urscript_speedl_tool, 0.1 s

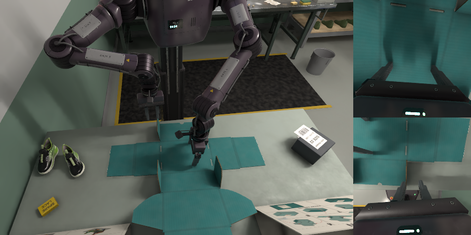R -117 729 649, 1 98 -18, -98 -2 -21, 34. L 66 823 510, -15 99 -2, -10 0 99, 104. Base. Camera 839, -1 75 66, 100 1 0

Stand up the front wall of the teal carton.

speedl(in_tool([0.000, 0.000, 0.000, 0.00, 0.00, 0.00]), a=5) # right
rq_move(177) # right
speedl(in_tool([-0.006, 0.002, 0.010, 0.00, 0.00, 0.00]), a=5) # left
rq_move(14) # left
set_base([0.000, 0.000, 0.00])
